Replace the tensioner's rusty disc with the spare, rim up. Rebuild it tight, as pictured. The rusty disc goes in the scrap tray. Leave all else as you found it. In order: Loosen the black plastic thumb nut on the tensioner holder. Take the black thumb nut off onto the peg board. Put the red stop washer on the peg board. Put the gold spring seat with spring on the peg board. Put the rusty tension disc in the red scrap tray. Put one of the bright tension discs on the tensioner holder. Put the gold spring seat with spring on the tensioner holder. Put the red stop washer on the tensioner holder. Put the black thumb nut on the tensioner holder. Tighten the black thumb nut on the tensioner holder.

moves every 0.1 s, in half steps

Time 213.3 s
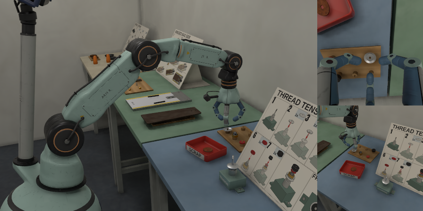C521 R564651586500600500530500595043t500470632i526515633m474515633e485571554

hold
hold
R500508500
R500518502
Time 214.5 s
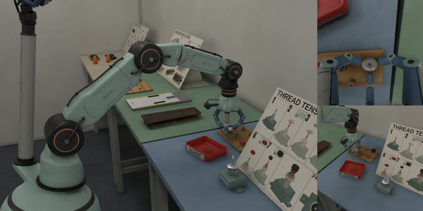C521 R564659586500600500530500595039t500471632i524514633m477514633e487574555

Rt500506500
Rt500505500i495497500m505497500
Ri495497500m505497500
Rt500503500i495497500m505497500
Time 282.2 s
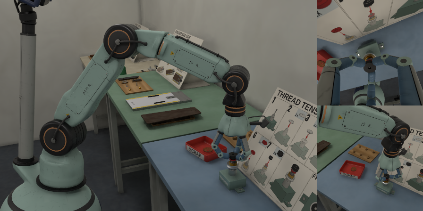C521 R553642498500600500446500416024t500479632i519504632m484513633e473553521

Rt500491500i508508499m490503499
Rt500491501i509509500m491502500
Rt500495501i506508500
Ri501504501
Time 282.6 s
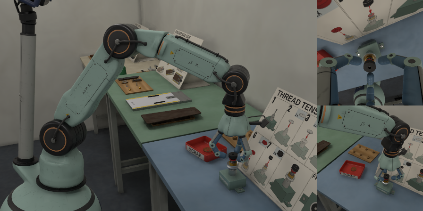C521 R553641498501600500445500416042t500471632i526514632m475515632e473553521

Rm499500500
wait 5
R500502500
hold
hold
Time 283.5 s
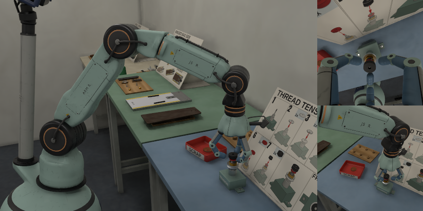C521 R553642498501600500445500416042t500471632i525514633m475515633e473553521

hold
R500488500
R500474500t500496501i505503503m495502503
R494452501t500493506i508505507m492504507
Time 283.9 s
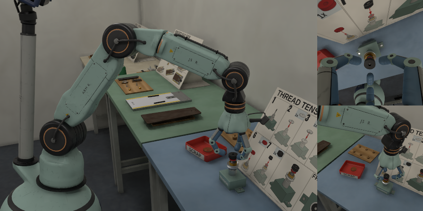C521 R553639498501600500445501416044t500470633i526515633m474515633e473552521

R486432501499500496500t500493506
R466420504496500484500
R448418508496500472500t500498502
R442422507496500466500
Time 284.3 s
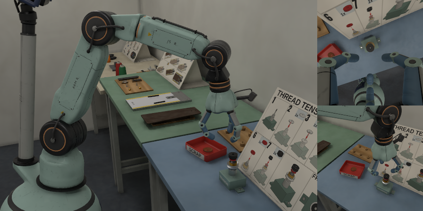C521 R545621499515599498446507416059t500463639i533519639m467519639e458543525

R446436508496500464500
R460456505496500464500t500500499
R474474504495500468500t500499500
R490488500496500481500
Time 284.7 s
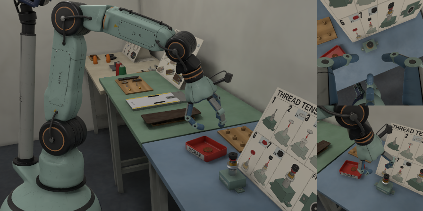C521 R538612500539592494449517416060t500462639i533519639m467519639e435536532

hold
R502500500
hold
hold
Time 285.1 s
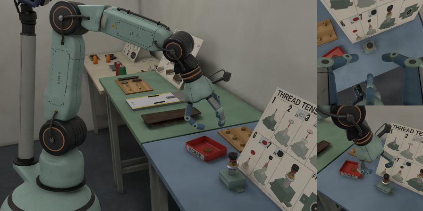C521 R538612500540591494449517416060t500462640i533519639m467519639e433536533

hold
hold
hold
hold
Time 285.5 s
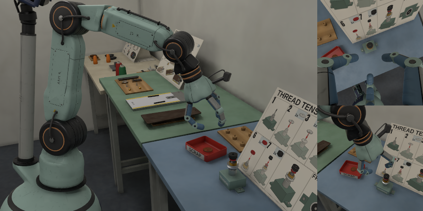C521 R538612500540591494449517416060t500462640i533519639m467519639e433536533

hold
hold
hold
hold
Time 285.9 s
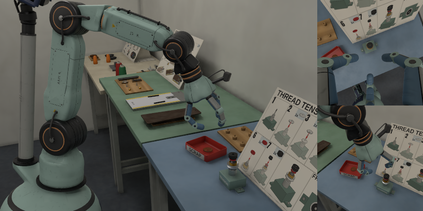C521 R538612500540591494449517416060t500462640i533519639m467519639e433536533

done
